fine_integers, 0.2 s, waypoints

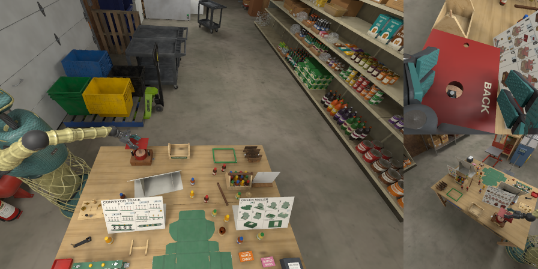R 798 245 283, 72 17 -67, 23 -97 0, 92. Base. Camera 1469 -595 1518, -9 66 -75, 98 20 6
79814,24503,28317,-27702,-3235,-12301,9179,0,0,0

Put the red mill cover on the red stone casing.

79612,24713,27096,-27776,-3255,-12194,8033,6,1,-1
